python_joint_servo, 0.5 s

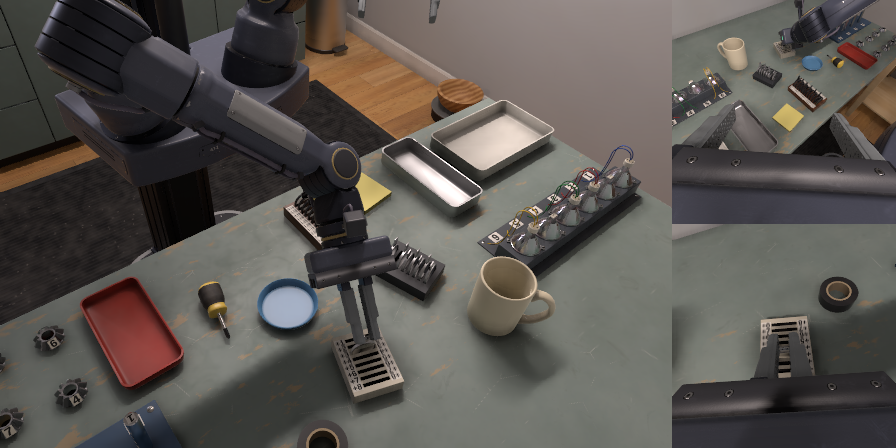R joints 11 57 28 90 62 -58 112, 669 -201 65, 68 -36 -64, -47 -88 0, 11. L joints 19 -14 -2 127 46 55 75, 370 200 283, 51 -67 -54, -81 -59 -2, 110. Torso joints 530. Camera 873 -530 666, -44 54 -72, 73 68 5
right.servo_j([0.189, 0.999, 0.486, 1.575, 1.086, -1.011, 1.950])
right.gripper.move(0.011)
left.servo_j([0.338, -0.249, -0.034, 2.208, 0.807, 0.961, 1.302])
left.gripper.move(0.110)
torso.move(0.530)

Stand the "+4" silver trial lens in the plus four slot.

right.servo_j([0.187, 0.995, 0.488, 1.577, 1.094, -1.013, 1.945])
right.gripper.move(0.026)
